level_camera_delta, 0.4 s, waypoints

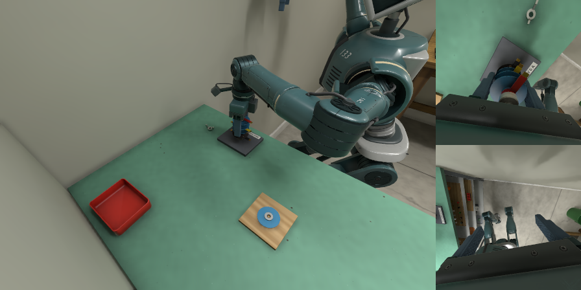R 265 185 1001, 0 100 0, 39 0 92, 110. L 64 454 550, 0 100 0, 41 1 91, 57. Base. Camera 521, -2 70 71, 100 3 0

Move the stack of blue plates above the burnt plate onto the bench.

R500500500 L499427498500500500492 B500500500
